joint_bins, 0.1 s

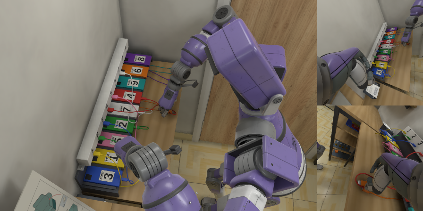R joints 103 74 -121 123 73 -27 -18, 352 -207 889, 7 -7 -100, 38 92 -4, 7, tips 18 31 106, 18 63 108, 6 43 74, -10 40 66. L joints 139 74 -86 115 113 -79 2, 391 234 1263, 0 0 -100, -71 70 0, 5, tips 17 -32 106, 18 -62 108, 6 -43 74, -10 -41 66. Torso joints 490. Base. Camera 256 595 2078, 10 -57 -82, -98 -17 0

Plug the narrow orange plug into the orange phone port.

126 128 128 128 124 129 131 20 128 128 128 128 128 128 128 128 128 128 128 128 128 128 128 128 128 128 128 13 128 128 128 128 128 128 128 128 128 128 128 128 128 128 128 128
